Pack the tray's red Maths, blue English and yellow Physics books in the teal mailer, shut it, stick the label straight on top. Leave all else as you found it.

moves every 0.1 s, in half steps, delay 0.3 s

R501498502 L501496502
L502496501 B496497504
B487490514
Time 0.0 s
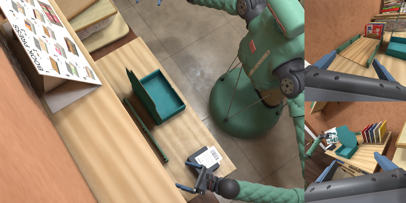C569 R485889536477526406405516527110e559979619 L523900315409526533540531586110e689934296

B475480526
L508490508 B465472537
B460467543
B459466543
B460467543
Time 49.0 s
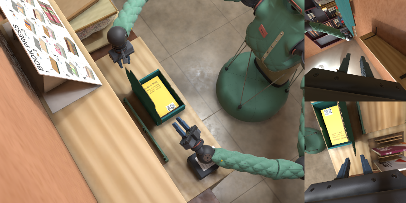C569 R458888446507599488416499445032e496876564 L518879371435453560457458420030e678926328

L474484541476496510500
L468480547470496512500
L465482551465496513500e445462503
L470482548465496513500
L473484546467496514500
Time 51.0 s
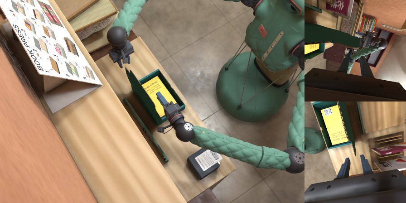C569 R458888446507599488416499445032e496876564 L498876402446512583492401508030e651890331

L514508494466510511500
L515504492466510511500
L515504490466512511500
L516504488468514512500
L515504483468514512500
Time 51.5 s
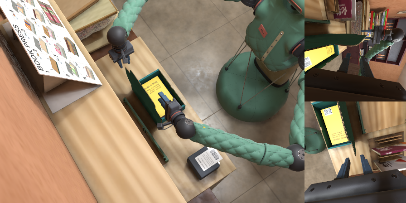C569 R457888446507599488416499445032e496876564 L501879401450532581504408539030e651880331

L514504481468514512500
L512504480468514512500
L510502480468516512500
L506500477470516512500
L503502476470516512500
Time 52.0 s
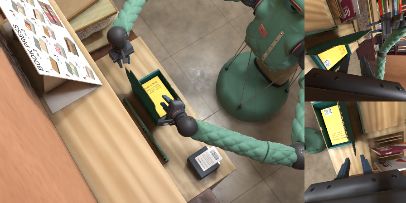C569 R458888446507599488416499445032e496876564 L504881396456552573522428566030e652873332

L501502475470518510500
L499498475472518511500e472488513
L499498473472520511500e478484513
L501500473472520511500e474492511
L500502471472520511500e472496511
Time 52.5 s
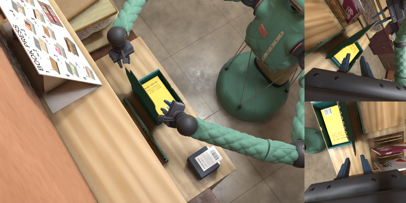C569 R458888446507599488416499445032e496876564 L505882390459566564538449577030e650869333

L502504469473522509500
L502506469473522509500
L504510472475522508500
L505514474475524508500
L504520478478526506500
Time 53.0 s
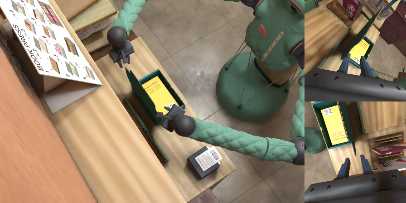C569 R458888446507599488416499445032e496876564 L504883382464577553557474578030e648865335

L503526482478526504500
L503530488481524503500
L502526494484520504500
L503518497489514503500
L502510499494508500500
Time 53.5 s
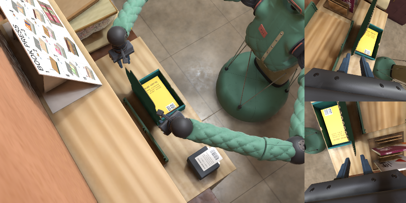C569 R458888446507599488416499445032e496876564 L505889375470585542575494565030e646865336

hold
hold
hold
hold
hold
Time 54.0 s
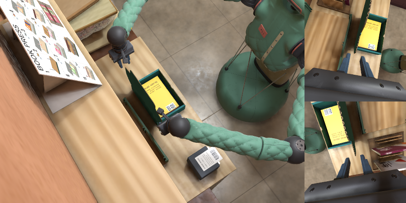C569 R458888446507599488416499445032e496876564 L505894374473588538583501556030e644866336

L504496499
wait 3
R502504501 L501506504
R504514499 L498514508
R505530495 L492528512
R506542493500502500497 L489536516e478522506
R505542495 L491538518e478522506
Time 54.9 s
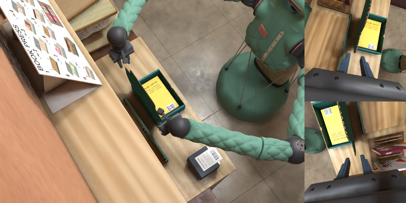C569 R458888446507599487416499445032e496876564 L505894374473588538583501556030e644866336

R505532497 L494530515500500500484e478520506
R504518499500500500485 L497516512e479516507
R504504499 L500504506e479512507
R504498499 Le484510506
hold
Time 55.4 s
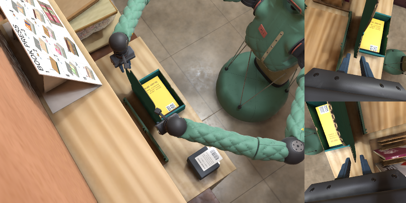C569 R458899444507599488416499446029e495881565 L502904378473589538582501557030e642869336

hold
R502496501500500500486 L502496501500500500486
hold
hold
hold
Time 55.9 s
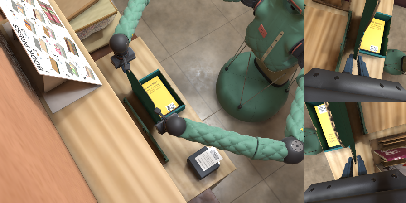C569 R459900444507599488416499446004e495882565 L502904378473588538582501557004e642870336

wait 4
R502496499
hold
hold
R506496500499506502500 L503496503499496502500
R508494502499512502500 L505496504501490502500
R512494503499520502500 L509496507501480504500
R513494504499528502500 L512496510501472504500
R518496503498534501500 L513496512501468504500
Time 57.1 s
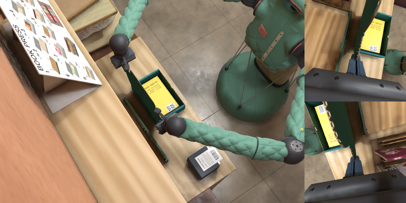C569 R459900444506599487414499449002e495882566 L502904378472588537581501558002e643869336

R517496505498534501500 L511496513501466502500
R518496503498534501500 L511496513501466502500
R516496500500534500500 L511496513501466502500e508484500
R518496501498536499500 L510496515501466502500
R518496501498536501500 L510496517501466504500
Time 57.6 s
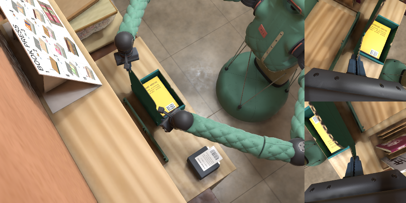C569 R462900446501599485404497474002e496882571 L505904381461588528562503578002e650865334

R518496501498534501500 L508498517501466504500
R519496499498534499500 L508496517501466502500
R519496499498534499500 L506498516501466502500
R517496498498534499500 L506498516501466502500
R518496497498534499500 L506498516501466502500e484480512
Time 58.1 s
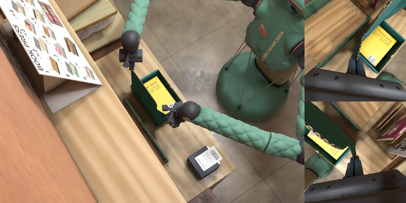C569 R466900446495598483400496506002e496882574 L507905384452587514534504594002e654859334

R518496497498536501500 L506498516501466502500e479476515
R516496496498534501500 L503498518501468502500
R516496496498534499500 L503498518501466502500
R516498494496534499500 L502498517501466502500
R516498494496534501500 L502498517501466504500
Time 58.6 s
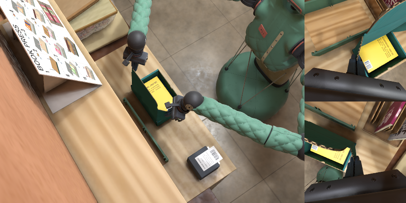C569 R470900446489598484408496538002e496881574 L508905388448585498502503600002e652851337

R514496494496534501500e498496483 L500498516501466504500
R515496492496534501500 L500498515501468502500
R515496492496534501500 L498498516501468502500
R513496491496534501500 L498498516503466505500e460488524
R513496491496534501500 L498498516503466505500
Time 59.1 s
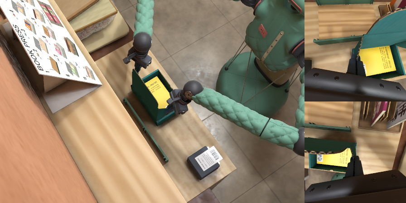C569 R473901444484598485424498565002e496880573 L508905392449584482470502595002e646846342

R513496491496532501500 L498498514501468504500
R516500496492526506500 L504502516497474510500
R520504501488518513500 L510506515494482515500
R526508509486510521500 L519510516488492522500
R529514514483502524500 L523516515485498525500
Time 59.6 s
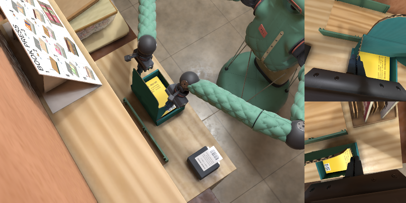C569 R475901442480597487446500584002e496880571 L507906395453583469444500583002e640842346

R531518517482498526500 L525520515482502526500e500514494
R528520518484498529500 L523522513482502526500e495516495
R527522516484498529500 L522522512482502526500e489524495
R525524513484498529500 L522524512482502526500e485530494
R523528513484498529500 L520528510482502526500e481536495
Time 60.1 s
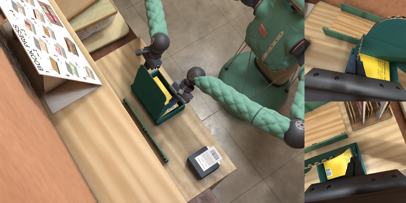C569 R481905445460589476453503588002e497883581 L511910399440567456438497579002e640842346

R523528513484498529500 L520528510482502528500e476538497
R522528512484498529500 L518528509482502528500
R520528512484498527500e506532524 L516528509482502526500e468540504
R514524508488498522500 L512524508486502521500e464514517
R511516505489500516500 L509518507489500516500e464488525
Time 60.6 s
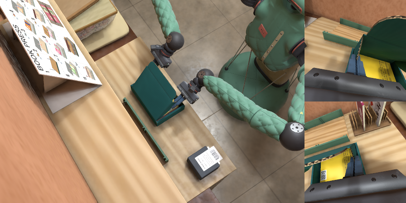C569 R487912449439569462450504587002e499890593 L516917401425541447441495580002e637847345

R508506502496500507500 L505508504493500509500e476486518
hold
L504500499500502500500
hold
hold
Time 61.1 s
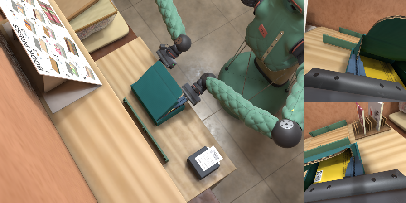C569 R490919451428552454449505586002e500896598 L518922403420520444442495581002e631848349

R502496499501500498510
R502496499501500498506
R502496499502500501508
R504494501 L504498501
R508492502500500500504
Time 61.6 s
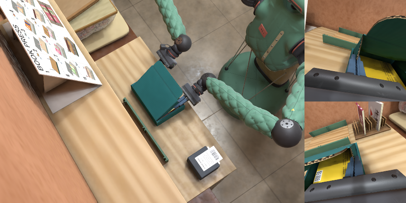C569 R490919451428552454449505586005e500896598 L518922403420520444442495581002e631848349

R516486509
R529478516500498500504
R538468521502494499500
R538462521502490499505
R531462517502482499500
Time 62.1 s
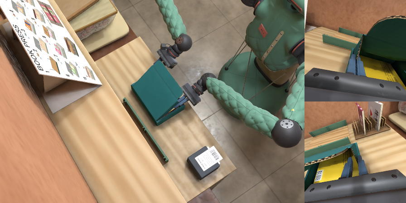C569 R492917453428552454449504586017e501896600 L518922403419520444442495582002e631848349

R520464512504474499505e515482542
R511468505506468500500e517480544
R507470504509464498505
R508468502509462498500
R506464500507464498505
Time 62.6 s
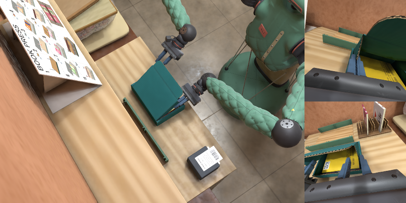C569 R499909457435554447438503578027e503892607 L518922403419520444442495582002e631848349

R506466500507466498500
R507464498507464498506
R505466495507464498500
R505466489507464498505e501486498
R505466481507464498500e494484484
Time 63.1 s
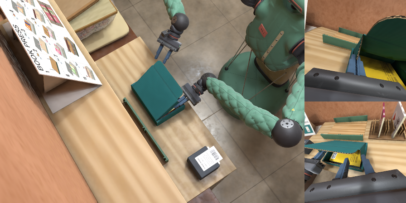C569 R501900458459560432414499551044e508887619 L518922403419520444442495582002e631848349

R507470473507464498506e488490470
R510472465507464498500e482494460
R511478460507464498506
R513480452507464496500
R514484450507464496500
